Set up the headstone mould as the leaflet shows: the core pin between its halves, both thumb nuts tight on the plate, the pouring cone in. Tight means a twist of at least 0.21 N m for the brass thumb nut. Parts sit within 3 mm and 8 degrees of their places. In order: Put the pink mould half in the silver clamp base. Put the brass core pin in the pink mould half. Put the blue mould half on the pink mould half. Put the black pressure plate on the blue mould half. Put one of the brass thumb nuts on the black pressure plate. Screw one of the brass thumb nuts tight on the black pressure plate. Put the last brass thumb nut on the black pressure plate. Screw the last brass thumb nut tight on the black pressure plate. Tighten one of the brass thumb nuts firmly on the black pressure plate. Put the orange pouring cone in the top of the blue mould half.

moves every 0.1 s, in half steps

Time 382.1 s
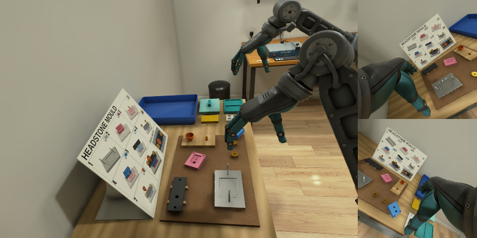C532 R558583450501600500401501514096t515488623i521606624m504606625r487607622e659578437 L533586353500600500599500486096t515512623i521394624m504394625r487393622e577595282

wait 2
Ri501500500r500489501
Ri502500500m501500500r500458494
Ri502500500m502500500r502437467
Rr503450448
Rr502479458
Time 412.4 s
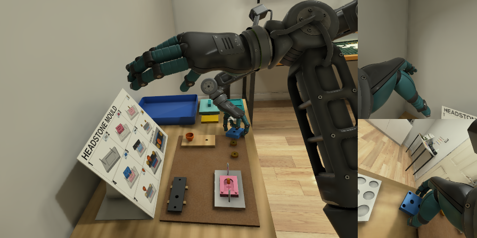C532 R543649447498598481583491444069t515504624i523589625m506589625r490540566e598562453 L487535337422557526560557556096t515512623i521394624m504394625r487393622e555584272

hold
Rt500505500i500495500m500495500
Rt500505500i500495500m500495500
Rt500505500i500495500m500495500
Rt500504500i500495500m500495500
Rt500499500i501500500m501500500
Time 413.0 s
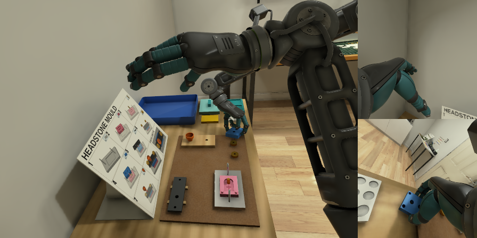C532 R543649447498598482583491444053t515511624i523580626m506580626r490540566e598562453 L487535337422557526560557556096t515512623i521394624m504394625r487393622e555584272

Rt500508499i500497499m500497499r500500499
Rt501517498i499493499m500493498r500500497
Rt501523497i499490499m500490498
Ri499490499r500500497
Rt501522497i499488499m500488498r500500497
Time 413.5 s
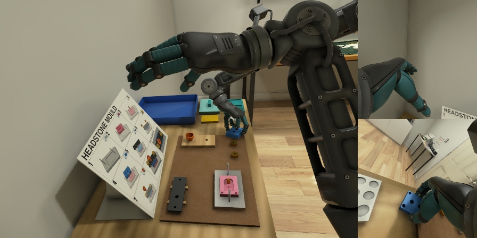C532 R543649447498598482582491444051t515514624i524580625m507580625r490540562e598562453 L487535337422557526560557556096t515512623i521394624m504394625r487393622e555584272

hold
Rr500500497
hold
R500492500r500501497
R500478500
R500458500500506500500
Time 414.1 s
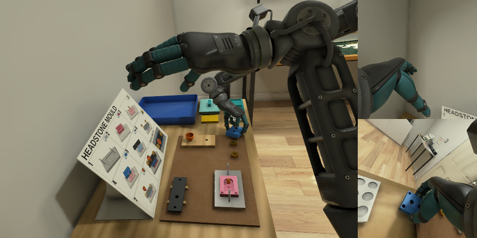C532 R543647447498598482583491444050t515514625i524579625m507579625r490541558e598561454 L487535337422557526560557556096t515512623i521394624m504394625r487393622e555584272

R499440502500516500500t502523496m499489497r500501498
R498424490501534498500
R495414472504556498500e557450541
R488428446504574498500e563448537
R480458421503586497500
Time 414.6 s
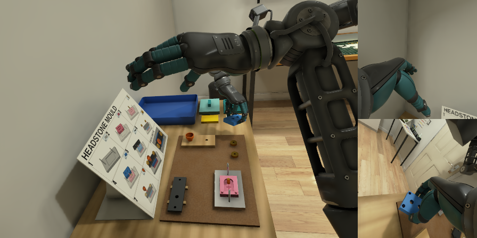C532 R541628441492599487555493417050t516513625i523579625m506579625r490542556e611550463 L487535337422557527561557556096t515512623i521394624m504394625r487393622e555584272

R475484406501590496500
R475498406501592496500
R476500414501588496500
R478500421501582496500
R480500428500576497500
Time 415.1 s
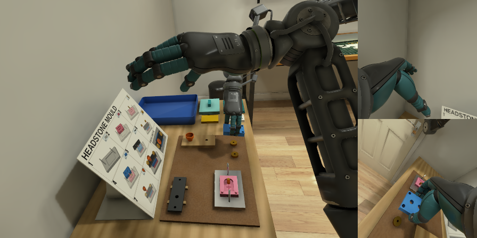C532 R535626419491600498478496403050t516513625i523579625m506579625r490542556e621544466 L487535337422557526560557556096t515512623i521394624m504394625r487393622e555584272

R482500438498566499500
R484502447498556499500
R484500450498552499500
R484500447498552499500
R485500446498552496500e499552483
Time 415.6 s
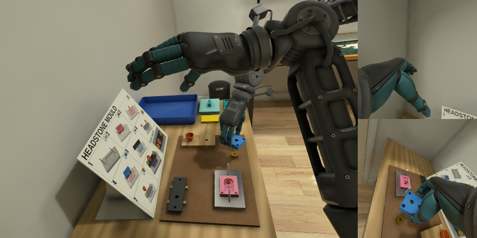C532 R531626404494600502431497428050t516513625i523579625m506579625r490542556e621546466 L487535337422557526560557556096t515512623i521394624m504394625r487393622e555584272

R484500445497552497500e506578471
R482502440497558497500e506600455
R477502425498572496500e491626427
R471502410498584496500t500523496r499501500
R469506403496580499500
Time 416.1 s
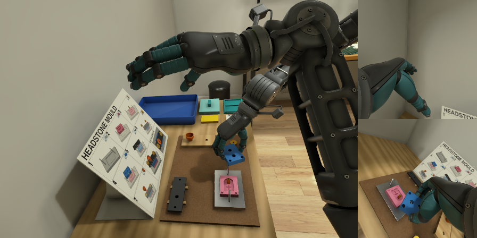C532 R526627385499600502402500480050t516513625i523579625m506579625r490542556e619574450 L487535337422557526560557556096t515512623i521394624m504394625r487393622e555584272

R473514414497564500500
R482528440498542499500
R490536465500522500500
R498536487
R500528497500502500500
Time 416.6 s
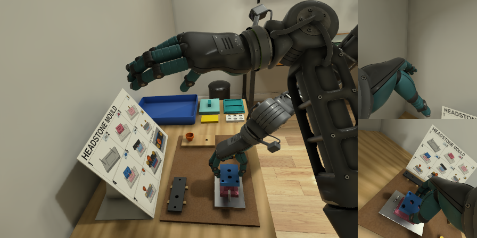C532 R522633371500600500401500515050t515514625i523579625m506579625r489543556e614591430 L487535337422557526560557556096t515512623i521394624m504394625r487393622e555584272

R500516500
hold
hold
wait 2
R497508500
R494516500
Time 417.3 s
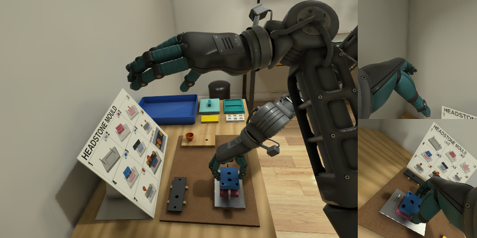C532 R522636372500600500401500515050t515514625i523579625m506579625r489543556e615591430 L487535337422557526560557556096t515512623i521394624m504394625r487393622e555584272

R494520500
R497516500
R500512503
R500506503
R499502502
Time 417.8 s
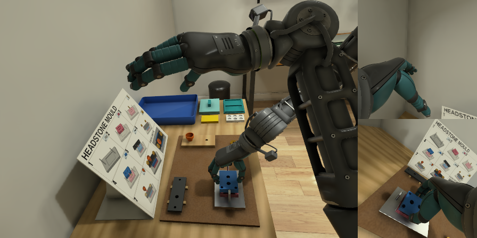C532 R521640372500600500401500515050t515514625i523579625m506579625r489543556e615591429 L487535337422557526560557556096t515512623i521394624m504394625r487393622e555584272

R498502499
hold
R500502497
R501502498
R503502500t502523496m500489498
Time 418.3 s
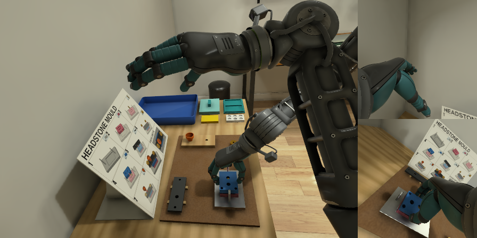C532 R521641371500600500401500515050t514514624i523579625m506579625r489543556e615592428 L487535337422557526560557556096t515512623i521394624m504394625r487393622e555584272

R502502504
R499502504
R499502502
R498504499
hold
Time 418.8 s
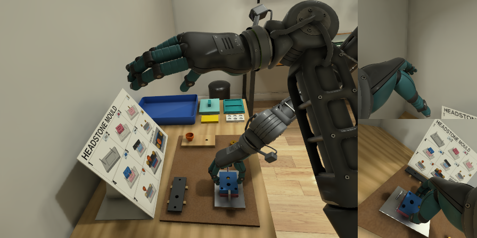C532 R521641372500600500401500515050t515514625i523579625m506579625r489543556e615592429 L487535337422557526560557556096t515512623i521394624m504394625r487393622e555584272

hold
Rt502517497i500492499m500492498
Rt500506500i500497500m500497500
Rt500499500i500501500m500501500
Rt500497500i500503500m500503500
Rt500496500i500505500m500505500
Rt500493500i500508500m500508500r500498504
Rt500495500i500506500m500506500r500499505
